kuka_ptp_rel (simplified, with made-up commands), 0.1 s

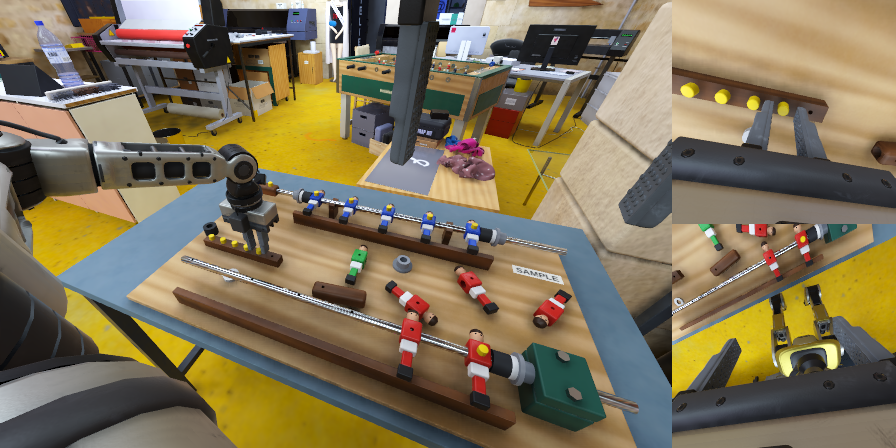R joints 139 8 -88 91 -41 97 -94, 277 37 417, 0 0 -100, 0 -100 0, 110. L joints 92 80 -109 99 88 -74 31, 385 438 59, -1 -1 -100, 21 -98 0, 26. Torso joints 399. Base. Head 33 39. Camera 112 46 483, 65 42 -63, 54 -84 0

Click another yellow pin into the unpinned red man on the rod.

L: PTP_REL {A1 -0.28, A2 0.00, A3 -0.11, A4 0.05, A5 -0.13, A6 0.36, A7 0.08}
